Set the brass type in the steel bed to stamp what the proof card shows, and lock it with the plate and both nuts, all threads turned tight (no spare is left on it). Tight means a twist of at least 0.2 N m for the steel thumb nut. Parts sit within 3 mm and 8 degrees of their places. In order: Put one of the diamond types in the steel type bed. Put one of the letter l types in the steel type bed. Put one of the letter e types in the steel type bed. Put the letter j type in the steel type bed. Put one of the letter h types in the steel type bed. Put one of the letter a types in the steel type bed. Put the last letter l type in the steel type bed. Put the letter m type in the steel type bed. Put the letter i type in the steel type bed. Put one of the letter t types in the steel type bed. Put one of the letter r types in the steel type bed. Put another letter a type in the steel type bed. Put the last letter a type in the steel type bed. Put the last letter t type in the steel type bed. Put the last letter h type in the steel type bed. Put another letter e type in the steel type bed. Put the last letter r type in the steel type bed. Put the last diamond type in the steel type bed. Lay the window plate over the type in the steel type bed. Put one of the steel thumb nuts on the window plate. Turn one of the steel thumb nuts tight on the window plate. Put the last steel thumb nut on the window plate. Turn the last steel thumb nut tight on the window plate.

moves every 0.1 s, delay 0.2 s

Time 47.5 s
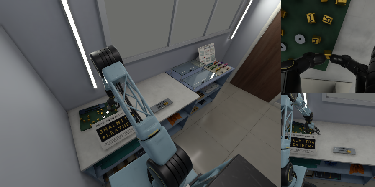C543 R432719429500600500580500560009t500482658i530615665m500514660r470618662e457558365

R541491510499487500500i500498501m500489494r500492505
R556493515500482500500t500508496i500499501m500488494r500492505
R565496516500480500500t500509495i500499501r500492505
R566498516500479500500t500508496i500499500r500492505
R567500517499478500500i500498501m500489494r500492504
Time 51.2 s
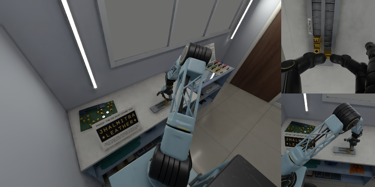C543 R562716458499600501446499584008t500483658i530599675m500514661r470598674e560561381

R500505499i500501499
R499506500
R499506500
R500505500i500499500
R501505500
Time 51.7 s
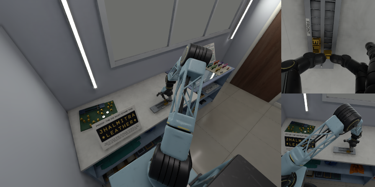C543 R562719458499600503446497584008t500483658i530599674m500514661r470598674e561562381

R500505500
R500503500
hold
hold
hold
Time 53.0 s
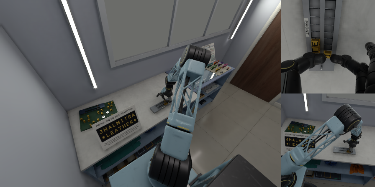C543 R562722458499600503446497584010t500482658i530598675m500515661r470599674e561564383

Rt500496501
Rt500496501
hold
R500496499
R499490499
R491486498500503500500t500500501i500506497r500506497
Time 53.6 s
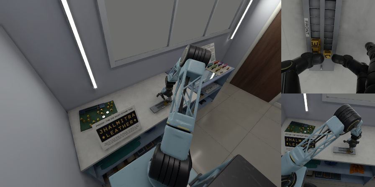C543 R562721458499600503446497584017t500478658i530598675m500518661r470599674e560563382

R480486496500507500500t500502500i500515491r500515491
R461490493500512500500i500518489m500500499r500518489
R446492490499517500500t500502499i500516489r500516489
R437495487499520499500i500512491r500512491
R434498487499521499500t500501500i500508493r500508493
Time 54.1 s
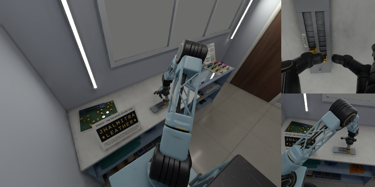C543 R547715455499600503461497592016t500478658i530616664m500518660r470616664e548556381

R433500486499521500500t500501500
R434500487499521500500i500503497r500503498
R434500487499521500500
R434500486499521500500
R435500486500521500500
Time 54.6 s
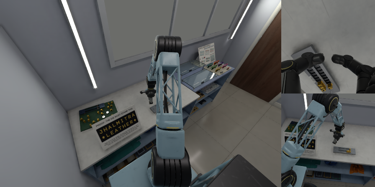C543 R516714449501600502497498600015t500479658i530624657m500518660r470624657e524552382

R435499486500520500500
R434499486499520501500
R434500487499521501500
R435500487500521500500
R434500486500521500500e453506485
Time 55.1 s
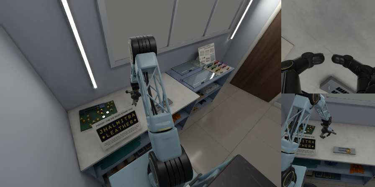C543 R477714442501600501540499592015t500479658i530624657m500518660r470624657e490551377

R434500486500521500500
R436501487500521501500
R434501486500520501500
R436501486500520500500
R443504488500518500500
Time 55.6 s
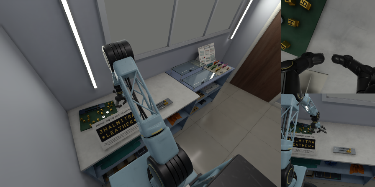C543 R442714435500600500572500569015t500479658i530624657m500518660r470624657e464555368

R453508490500515501500
R470509494500510501500
R484508497500505501500
R494504499
R499501500
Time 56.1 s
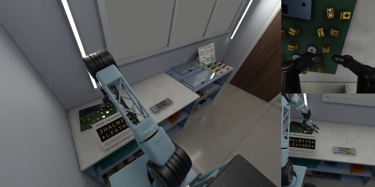C543 R421717431500600500587500550015t500479658i530624657m500518660r470624657e450561362

R501500500500500500500
hold
hold
R500504500
R501509500500501500500
R501512500
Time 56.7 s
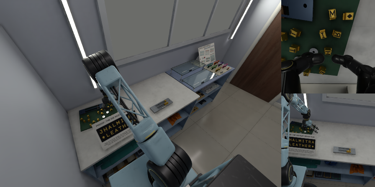C543 R420718431500600500587500550015t500479658i530624657m500518660r470624657e449562362

R500510500
R500506500
R500504500t500501500m500499500
Rt500505500m500495500
Rt500501499m500498499
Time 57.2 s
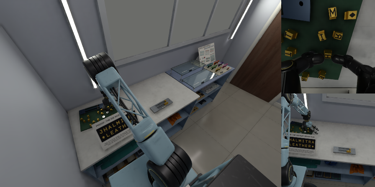C543 R420723431500600500587500549015t500479658i530624657m500518660r470624657e448566364

Rt500506497i500497503m500490495r500497502
Ri500496504m500493496r500495504
Ri500495505m500493497r500494505
R500499500t500505498i500493506r500493505
R500494500t500506497m500491496r500493506
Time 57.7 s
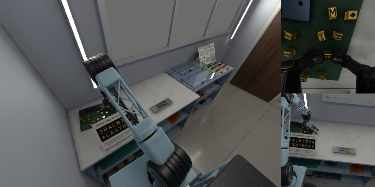C543 R420723431500600500587500549009t500482657i530622659m500515659r470621660e448566364

R501489500t500507497i500497502m500490496r500493505
R501482500i500497502m500489495r500495504
R501477501t500508496i500496503m500488494r500497502
R508479502500498500500t500509495i500494504m500487493r500496502
R519486503500494500500t500510495i500493504m500486493r500496502
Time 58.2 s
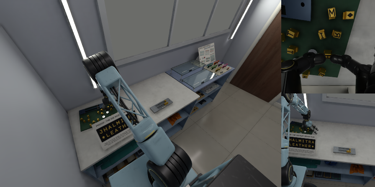C543 R420719431500600500587500549008t500483658i530616664m500514660r470612667e449563362

R537492508500488500500i500493504m500486492r500494504
R552494511500482500500i500492505r500492505
R561496512499480500500t500508495i500492505m500488493r500492505
R563498513499479500500t500507496i500492505m500490495
R564499513500479500500t500506496m500491495r500496502
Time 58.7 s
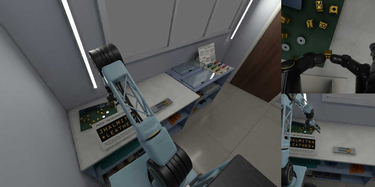C543 R435712434500600500578500563008t500483659i530606671m500514660r470605671e460555364

R565499513500479500500m500492496
R564499512499479500500t500505497
R563500513499479500500m500493496r500498501e552495517
R564500513500479500500
R565499512500479500500
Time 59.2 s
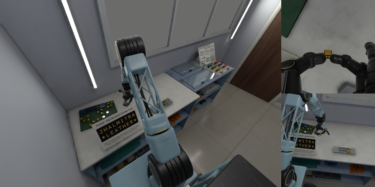C543 R469712440500600500547500588008t500483658i530598675m500514660r470598675e484550374

R564499512500479500500
R564500512500479500500r500499500
R565500513500479500500
R565500513500479500500
R564500512500479500500r500498500
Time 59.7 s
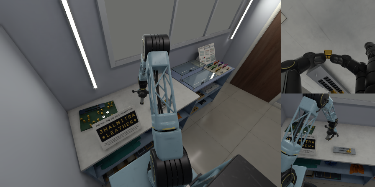C543 R507712447500600500504500600008t500483658i530598675m500514660r470596676e518550380

R564500512500479500500
R564499513500479500500
R563501512500479500500
R556504510501482500500
R546507509501485500500
